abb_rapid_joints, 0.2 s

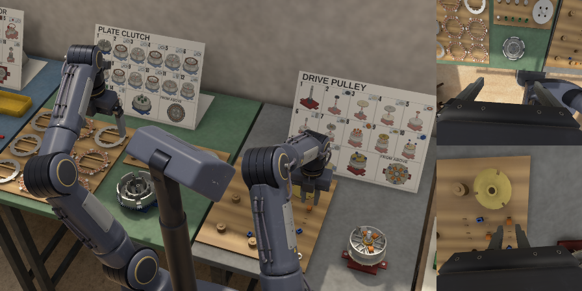R joints -47 51 -57 90 24 60 -12, 505 -138 61, 0 0 -100, 4 -100 0, 26. L joints -15 -5 -21 75 -23 107 -13, 323 392 356, 0 0 -100, 0 -100 0, 110. Torso joints 476. Base. Camera -654 -397 1432, 65 30 -70, 37 -93 -6
T_ROB_R: MoveAbsJ [-47.3,50.9,-56.6,89.9,23.9,59.6,-12.1], vmax, fine, tool0;
T_ROB_R: g_MoveTo 25.9;
T_ROB_L: MoveAbsJ [-15.1,-5.3,-20.6,74.8,-22.9,106.9,-12.8], vmax, fine, tool0;
T_ROB_L: g_MoveTo 110.0;
Set_torso [475.6];
Set_base [0.0,0.0,0.0];

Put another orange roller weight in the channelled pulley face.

T_ROB_R: MoveAbsJ [-47.0,51.2,-56.4,90.1,24.1,59.0,-12.0], vmax, fine, tool0;
Set_base [0.0,0.1,0.0];
